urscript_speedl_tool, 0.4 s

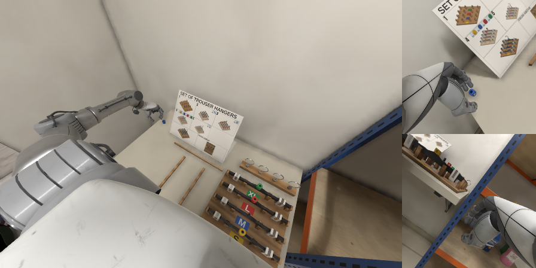R 302 781 -217, 23 87 44, 41 -50 76, 26, tips 15 30 134, 25 71 135, 6 72 136, -11 72 131. L -302 658 669, 1 100 -1, -81 1 -58, 37, tips 14 -24 134, 26 -78 135, 7 -77 136, -11 -44 71. Base. Head 33 51. Camera 1593, 0 78 63, 100 0 0

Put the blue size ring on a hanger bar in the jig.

speedl(in_tool([0.001, 0.001, 0.000, 0.00, 0.00, 0.00]), a=5) # right
rq_move(192) # right
set_thumb([0.000, 0.000, 0.000]) # right
set_index([0.000, 0.000, 0.000]) # right
set_middle([0.000, 0.000, 0.000]) # right
set_ring([0.000, 0.000, 0.000]) # right
speedl(in_tool([-0.042, -0.105, 0.079, 0.01, 0.00, -0.02]), a=5) # left
rq_move(164) # left
set_thumb([0.000, 0.000, 0.000]) # left
set_index([0.000, 0.000, 0.000]) # left
set_middle([0.000, 0.000, 0.000]) # left
set_ring([0.000, 0.000, 0.000]) # left
set_base([0.000, 0.000, 0.000])
set_head([0.00, 0.00])
